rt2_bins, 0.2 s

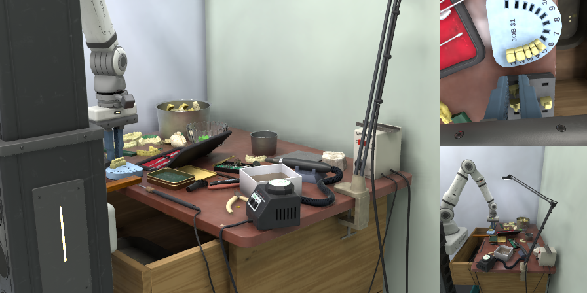R 267 -326 34, 0 0 -100, -8 100 0, 11. Base. Camera -1098 339 469, 78 -56 -27, -58 -81 -2

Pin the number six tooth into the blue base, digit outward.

0 128 128 139 128 128 127 254 128 128 128
